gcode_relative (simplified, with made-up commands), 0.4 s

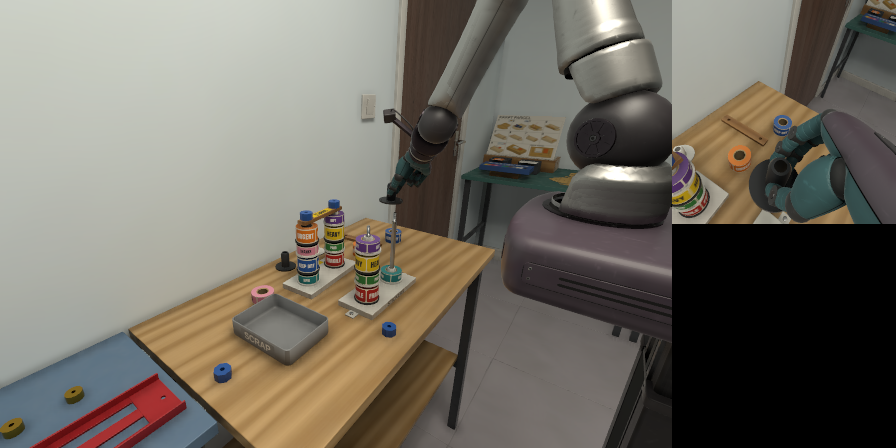R 489 -167 1053, 45 12 -89, 28 -96 1, 17, tips 16 29 124, 24 61 126, 7 61 125, -10 43 56, -22 41 51. Base. Camera 61 599 1283, 59 -73 -35, -78 -63 0

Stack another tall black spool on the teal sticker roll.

G91 G1 X-22.2 Y25.2 Z-1.6 A0.3 B-0.1 C-0.8 S2.0
